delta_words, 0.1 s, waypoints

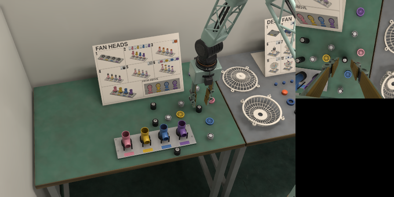R 234 1269 1093, 0 100 0, 98 0 22, 53. Base. Camera 2144, -1 75 66, 100 1 0

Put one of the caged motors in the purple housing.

R left 1 down 15 tipaway 0 B500500500
